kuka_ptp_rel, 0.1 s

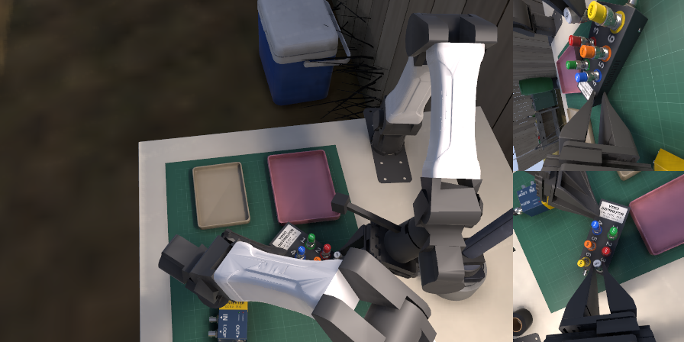R joints 85 12 113 58 118 -84, 203 -13 890, 46 -8 -88, -17 -99 0, 13. L joints 35 39 88 48 39 7, 305 -34 854, -39 -67 -63, 31 55 -77, 15. Camera 364 369 1719, -2 -56 -83, -100 4 0

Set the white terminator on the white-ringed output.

R: PTP_REL {A1 0.03, A2 0.01, A3 0.01, A4 -0.03, A5 0.03, A6 0.23}
R: GRIP(2.6)
L: GRIP(14.6)
